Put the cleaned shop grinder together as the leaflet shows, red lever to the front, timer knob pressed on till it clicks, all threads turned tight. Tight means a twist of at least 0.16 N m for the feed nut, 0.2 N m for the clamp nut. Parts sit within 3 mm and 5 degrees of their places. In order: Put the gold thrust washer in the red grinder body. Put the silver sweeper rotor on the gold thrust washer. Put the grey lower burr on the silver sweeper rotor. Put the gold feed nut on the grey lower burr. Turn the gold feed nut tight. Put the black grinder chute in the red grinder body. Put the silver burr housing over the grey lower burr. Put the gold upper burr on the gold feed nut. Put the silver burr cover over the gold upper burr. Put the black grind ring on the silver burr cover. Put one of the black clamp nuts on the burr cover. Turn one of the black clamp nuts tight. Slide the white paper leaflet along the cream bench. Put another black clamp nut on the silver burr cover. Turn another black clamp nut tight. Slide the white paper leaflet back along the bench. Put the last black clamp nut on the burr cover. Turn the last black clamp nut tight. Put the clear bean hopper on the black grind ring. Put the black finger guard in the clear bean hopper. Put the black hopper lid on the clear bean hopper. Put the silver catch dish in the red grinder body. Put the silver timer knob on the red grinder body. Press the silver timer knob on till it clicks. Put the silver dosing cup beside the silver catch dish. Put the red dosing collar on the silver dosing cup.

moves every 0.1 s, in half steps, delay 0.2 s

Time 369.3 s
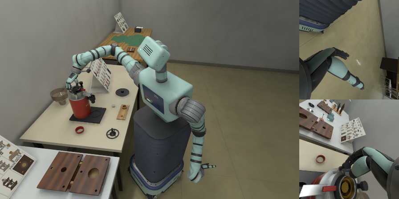C538 R382657473503600497425500434019t512524604i517556605m503555605e440615550 L623761398598493521507419442081t513510603i518411604m503410605e592696424

R502496501503582499500
R502494501502538501500
hold
hold
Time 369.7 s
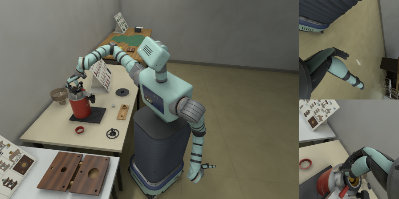C538 R382657473502600497401501485019t513524604i517556605m504555605e437611545 L622761398598493521507419442081t513510603i518411604m503410605e592697424

R504496502500500500500t501511497i500491498m500495499
Rt500504499i500497499m500498499
Rt500499500i500501500m500501500
Rt500499500m500501500
Rt500498500i499502500m500502500
R502496501t500498500i500502500m500502500
Rt500494500i500506500m500507500
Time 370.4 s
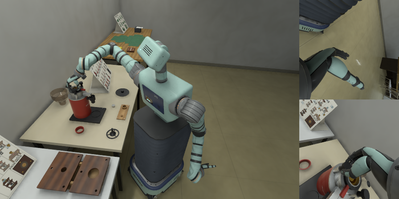C538 R382657473502600497401501485023t513522604i518558605m503557606e437611545 L623761398598493521507418442081t513510603i518411604m503410605e592697424

Rt500494500i500506500
Ri500503500
Rt500497500
R501496498
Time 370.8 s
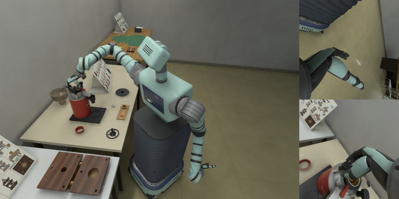C538 R382657473502600497401501485035t513517604i517564605m503563606e437611545 L623761398598493521507418442081t513510603i518411604m503410605e592697424

R487498486504500502500
R472500473507500505500
R471500477
R475498487
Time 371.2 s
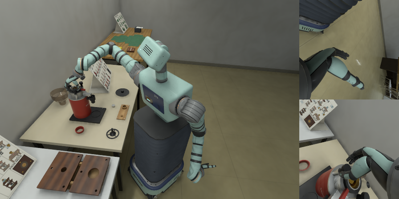C538 R378658470500600499401500485040t512511605i517563605m503564606e434608541 L623761398598493521507418443081t513510603i518411604m503410605e592697424

R476498501t499508500
R477498514t498509500
R485498524500500500500t495510499
R494498530t492508499
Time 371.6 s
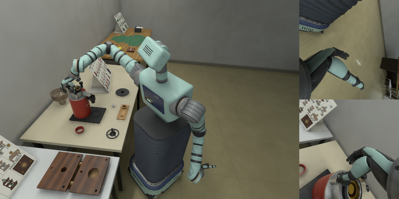C538 R373658469500600500401500486040t519512605i517563605m503564606e432607538 L623761398598493521507419442081t513510603i518411604m503410605e592697424

R506498531t490503499
R520500526t490497500
R527500514t492492501
R530498502t496488502
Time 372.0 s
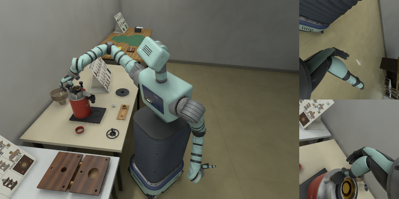C538 R373658474500600500401500486024t511527602i517563605m503564606e434609542 L622761398598493521507418442081t513510603i518411604m503410605e592697424

R527496488t500489502
R520496478t503491501
R508496475t505493501
R498496473t509497501
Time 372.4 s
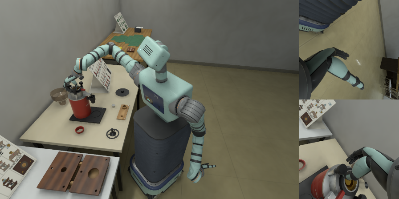C538 R378658473500600500401500486037t504514604i517563605m503564606e435610543 L623761398598493521507418443081t513510603i518411604m503410605e592697424

R488496477t510501501
R479496487t510506500
R477498499t507510500
R476498510t504513499
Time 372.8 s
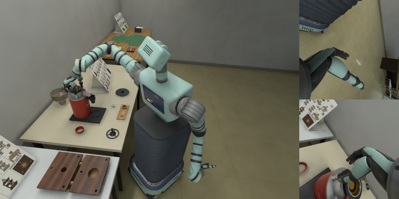C538 R376658469500600500401500485047t513504605i517563605m503564606e432607539 L623761398598493521507419442081t513510603i518411604m503410605e592697424

R485498520t499513499
R495498528t496512499
R505498530t492507500
R517500527t489501500
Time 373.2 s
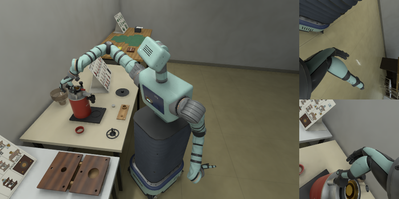C538 R372658471500600500401500486031t524520603i517563605m503564606e433608540 L623761398598493521507419442081t513510603i518411604m503410605e592697424

R525500517t488494501
R530502506t488487503
R529502493t491481504
R524502480t496477504
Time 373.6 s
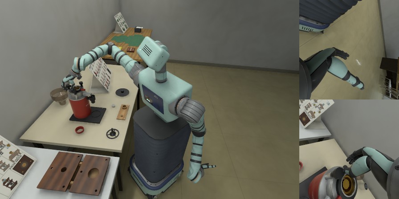C538 R375657475500600500401500486018t511533600i517563605m503564606e435610544 L622761398598493521507418443081t513510603i518411604m503410605e592696424

R514500471t502477503
R502498470t507484501
R488498477t511493501
R479498489t510500501
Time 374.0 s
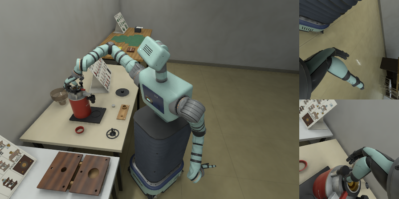C538 R378658470500600500401500485045t505506604i517563605m503564606e433608541 L623761398598493521507418442081t513510603i518411604m503410605e592697424

R478496501t508505501
R479496513t505510501
R487498521t501514500
R494498525t497516500
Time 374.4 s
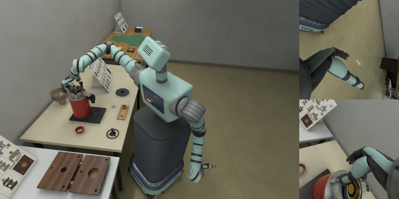C538 R373658469500600500401500486051t520500604i517563605m503564606e432607538 L623761398598493521507419442081t513510603i518411604m503410605e592697424

R503498529t491517500
R512500529t488515500
R520500524t485509500
R525500517t480501500
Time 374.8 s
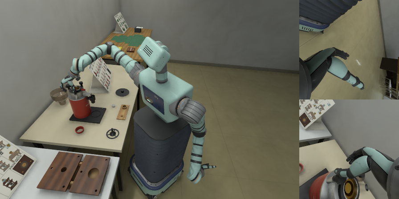C538 R374658472500600500401500486031t529521603i517563605m503564606e434609542 L623761398598493521507419442081t513510603i518411604m503410605e592697424

R524502504t480492502
R523504492t479483503
R515504485t480476504
R505504483t482469504
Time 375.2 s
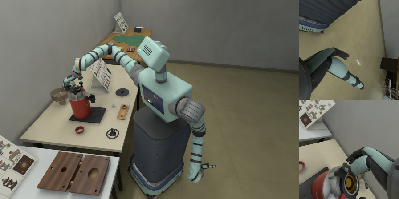C538 R377657472500600500401500486012t518539598i517563605m503564606e434609542 L622761398598493521507419442081t513510603i518411604m503410605e592696424

R495504487t485465504
R490504493t490462503
R487506505t493463502
R487506516t497464500
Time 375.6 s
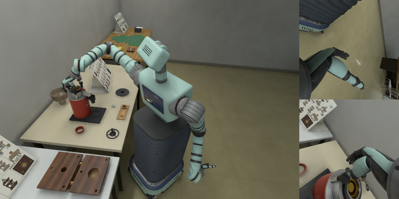C538 R374657468500600500401500486024t505527601i517563605m503564606e432607539 L623761398598493521507419442081t513510603i518411604m503410605e592696424

R494508526t499466499
R504508532t499469497
R515510530t498470497
R527508524
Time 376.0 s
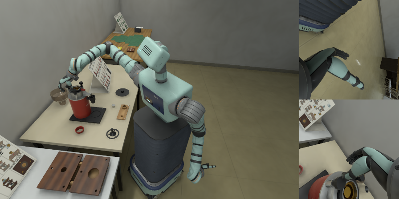C538 R371657471501600500401501486035t507517604i517563605m503564606e433608540 L622761398598493521507419442081t513510603i518411604m503410605e592696424

R531498509t506483497
R528494496t507513502
R521498487t506521503
R513500484t505522503
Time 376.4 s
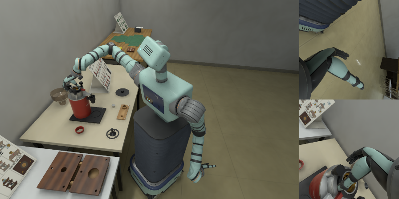C538 R377658474500600500401500486060t508491602i517563605m503564606e435610544 L623761398598493521507418442081t513510603i518411604m503410605e592697424

R509498489t503515500
hold
Rt502508499
Rt502507500
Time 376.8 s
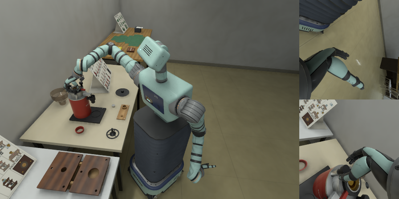C538 R378659472500600500401500486041t511510604i517563605m503564606e435610543 L623761398598493521507418442081t513510603i518411604m503410605e592697424

R499494497t503508500
R497494488
R492496479t503509499
R484496480t504511499
R477496488t503512499
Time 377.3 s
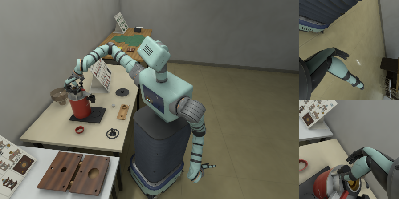C538 R378658471500600500401500485041t511510605i517563605m503564606e433608541 L623761398598493521507418443081t513510603i518411604m503410605e592697424

R474496500t500512499
R477498512t498509499
R486498522t496505499
R497496527t495501500
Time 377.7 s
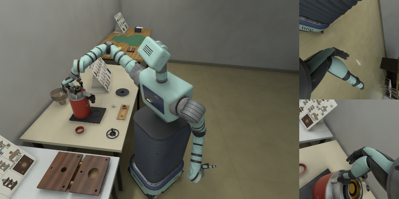C538 R373658469500600500401500486031t518520604i517563605m503564606e432607538 L623761398598493521507419442081t513510603i518411604m503410605e592697424

R509496525t494496500
R520498519t495493501
R526498511t496489501
R528498501t498486502
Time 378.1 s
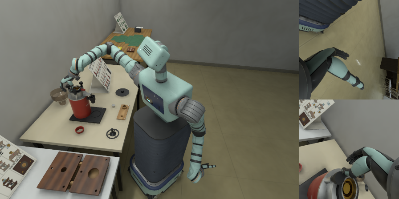C538 R373658474500600500401500486024t513527602i517563605m503564606e434610542 L622761398598493521507418442081t513510603i518411604m503410605e592697424

R527498488t501484502
R523498477t504485502
R510498472t507489501
R496496472t510495501
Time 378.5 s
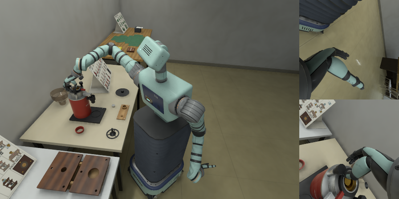C538 R377658474500600500401500486036t505516603i517563605m503564606e435610543 L622761398598493521507418443081t513510603i518411604m503410605e592697424

R486498481t508501501
R481498490t505504501
R480496502t502506500
R482496512t500507500
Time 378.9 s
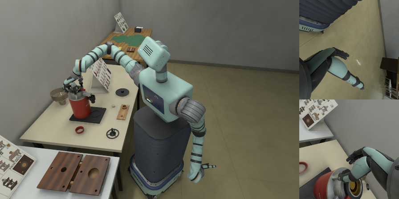C538 R376659468500600500401500486045t515506605i517563605m503564606e432607539 L623761398598493521507419442081t513510603i518411604m503410605e592697424

R488496519t496508500
R495498526t495509500
R506500531t490507499
R515500530t487503499
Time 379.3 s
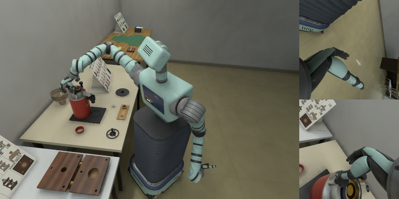C538 R372658470500600500401500486038t524513605i517563605m503564606e432608540 L623761398598493521507419442081t513510603i518411604m503410605e592697424

R524502521t485495500
R531502509t484487502
R531502494t488480503
R526502480t494476504
